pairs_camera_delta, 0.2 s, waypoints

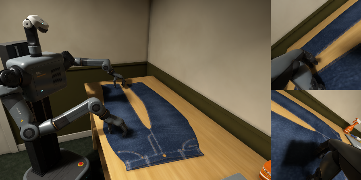R -105 247 1004, 1 89 46, 100 -1 -1, 59, tips 17 8 123, 27 84 125, 6 84 124, -16 83 121. L -151 -42 1593, 1 92 39, -94 13 -30, 61, tips 17 -8 124, 27 -86 125, 6 -86 125, -16 -83 121. Camera 668, 2 -91 -42

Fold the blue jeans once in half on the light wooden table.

R: position x=-2 y=+10 z=+4 rotation rx=+0.0 ry=+0.2 rz=-0.1 grip=-18 thumb thumb_x=+0 thumb_y=+6 thumb_z=+0 index index_x=+0 index_y=-3 index_z=+0 middle middle_x=+0 middle_y=-2 middle_z=+0 ring ring_x=+1 ring_y=-5 ring_z=+0 | L: position x=+41 y=-5 z=+12 rotation rx=+0.3 ry=-5.7 rz=-3.1 grip=+2 thumb thumb_x=+0 thumb_y=+1 thumb_z=+0 index index_x=+0 index_y=-1 index_z=+0 middle middle_x=+0 middle_y=-1 middle_z=+0 ring ring_x=+0 ring_y=-4 ring_z=-1
